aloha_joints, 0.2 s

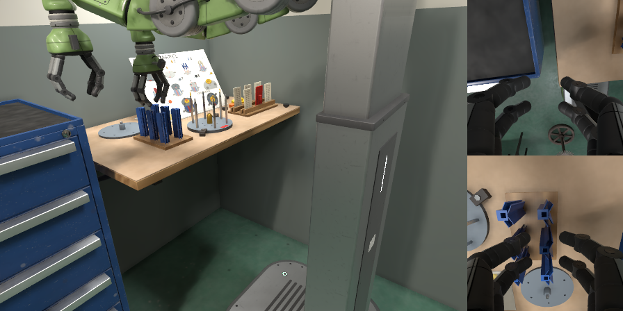R joints -33 26 34 38 138 122 82, 540 96 953, -1 0 -100, 2 100 0, 36, tips 18 -26 147, 18 26 147, -18 26 147, -18 -26 147. L joints 22 -18 84 46 58 -146 118, 467 355 1036, 0 0 -100, -16 -99 0, 37, tips 18 27 147, 18 -26 146, -18 -26 146, -18 26 146. Torso joints 816. Base. Camera -315 698 1179, 59 -70 -40, -77 -63 -4
[0.385, -0.306, 1.465, 0.799, 1.021, -2.549, 2.051, 0.30, 0.018, 0.027, 0.147, 0.018, -0.026, 0.146, -0.018, -0.026, 0.146, -0.018, 0.026, 0.146, -0.567, 0.448, 0.601, 0.666, 2.411, 2.128, 1.426, 0.28, 0.018, -0.026, 0.147, 0.018, 0.026, 0.147, -0.018, 0.026, 0.147, -0.018, -0.026, 0.147, 0.816, 0.000, 0.000, 0.000]

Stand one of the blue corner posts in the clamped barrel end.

[0.384, -0.307, 1.465, 0.799, 1.021, -2.549, 2.052, 0.29, 0.018, 0.027, 0.147, 0.018, -0.027, 0.146, -0.018, -0.027, 0.146, -0.018, 0.027, 0.146, -0.568, 0.455, 0.544, 0.674, 2.449, 2.054, 1.468, 0.18, 0.018, -0.020, 0.146, 0.018, 0.017, 0.145, -0.018, 0.017, 0.145, -0.018, -0.017, 0.145, 0.816, 0.000, 0.000, 0.000]
